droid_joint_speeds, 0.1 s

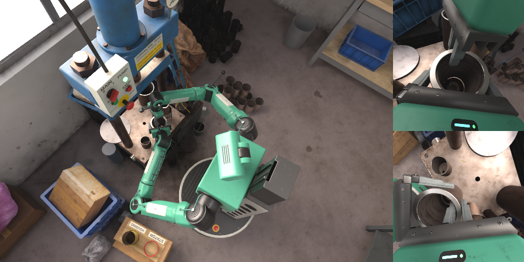R joints 59 32 -53 99 -111 102 -11, 608 -144 640, 5 16 -99, 91 -41 -2, 15. L joints 50 16 -70 109 22 -61 -142, 570 -132 622, 57 -59 -57, -72 -69 -1, 107. Torso joints 333. Base. Camera 134 360 2068, 13 -37 -92, -87 -49 7

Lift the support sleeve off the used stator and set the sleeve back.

[0.16, 0.01, -0.04, -0.01, 0.13, 0.05, 0.05, 1.00, 0.10, -0.02, 0.06, 0.07, 0.11, -0.13, 0.00, 0.12, -0.005, 0.000, 0.000, 0.00]
